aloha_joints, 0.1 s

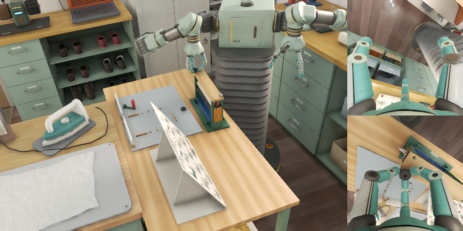R joints 81 48 -53 134 -138 156 173, 341 -226 1094, 0 0 -100, 87 49 0, 26, tips 0 -22 146, 18 10 146, -17 9 147. L joints 109 47 -82 117 -114 130 -62, 400 211 1154, 0 0 -100, 0 -100 0, 142, tips 0 82 147, 71 -41 147, -71 -41 147. Torso joints 400. Base. Camera 1751 65 1875, -77 -23 -59, -23 97 -9
[1.903, 0.813, -1.423, 2.048, -1.996, 2.262, -1.086, 1.00, 0.000, 0.082, 0.147, 0.071, -0.041, 0.147, -0.071, -0.041, 0.147, 1.422, 0.836, -0.926, 2.344, -2.415, 2.715, 3.019, 0.18, 0.000, -0.022, 0.146, 0.018, 0.010, 0.146, -0.017, 0.009, 0.147, 0.400, 0.000, 0.000, 0.000]

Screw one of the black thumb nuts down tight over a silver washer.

[1.903, 0.813, -1.423, 2.047, -1.996, 2.261, -1.087, 1.00, 0.000, 0.082, 0.147, 0.071, -0.041, 0.147, -0.071, -0.041, 0.147, 1.443, 0.846, -0.957, 2.344, -2.366, 2.658, 2.859, 0.23, 0.000, -0.025, 0.146, 0.023, 0.013, 0.146, -0.022, 0.012, 0.146, 0.400, 0.000, 0.000, 0.000]
